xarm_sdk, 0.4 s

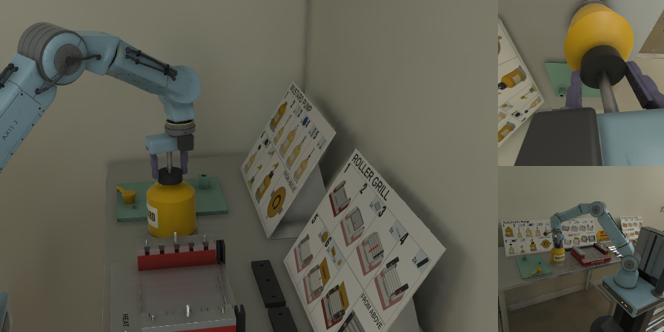R 400 -478 172, 0 0 -100, -25 97 0, 57. Base. Camera -1010 -369 784, 90 -17 -39, -18 -98 1
arm.set_servo_cartesian([399.7, -478.2, 172.0, 180.0, 0.0, -165.6])
arm.set_gripper_position(671)
base.move(0.0, 0.0, 0.0)

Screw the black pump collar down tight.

arm.set_servo_cartesian([391.2, -478.6, 172.6, 180.1, 0.1, -183.0])
arm.set_gripper_position(616)
base.move(-0.1, 0.0, 0.0)
